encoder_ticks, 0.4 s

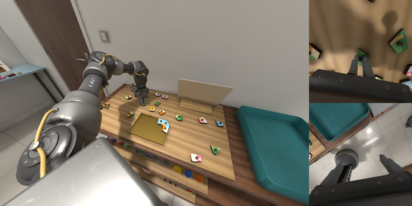R joints -17 138 27 111 -72 43 137, 421 -426 321, 0 0 -100, 0 -100 0, 110. L joints 106 52 -130 71 -67 18 18, 546 553 38, 1 0 -100, 100 -1 1, 14. Torso joints 661. Base. Head 41 39. Camera 115 56 567, 59 50 -64, 65 -76 0
1859,3619,2353,3311,1225,2534,3604,110,3257,2642,566,2857,1289,2250,2256,14,661,0,0,2048,2510,2497

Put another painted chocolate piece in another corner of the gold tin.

1859,3619,2353,3311,1225,2533,3604,110,3267,2643,564,2861,1282,2252,2245,8,661,0,0,2048,2510,2497
